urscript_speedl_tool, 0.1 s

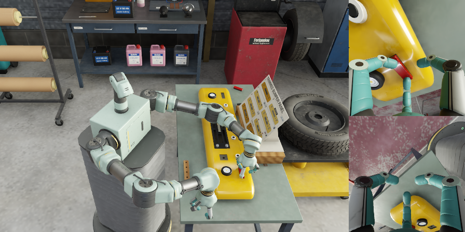R 163 1254 792, 0 100 0, -30 0 96, 38, tips 0 -27 133, 23 14 133, -23 14 132. L 404 1311 1065, -1 100 0, 100 1 0, 44, tips 0 31 133, 27 -14 129, -25 -15 130. Base. Camera 1382, 1 65 76, 100 -2 0

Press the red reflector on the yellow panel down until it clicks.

speedl(in_tool([0.000, 0.000, 0.000, 0.00, 0.00, 0.00]), a=5) # right
rq_move(187) # right
set_thumb([0.000, 0.000, 0.000]) # right
set_index([0.000, 0.000, 0.000]) # right
set_middle([0.000, 0.000, 0.000]) # right
speedl(in_tool([0.001, 0.000, -0.064, 0.00, 0.00, 0.00]), a=5) # left
rq_move(161) # left
set_thumb([0.000, 0.000, 0.000]) # left
set_index([0.008, -0.010, 0.004]) # left
set_middle([0.000, 0.000, 0.000]) # left
set_base([0.000, 0.000, 0.00])
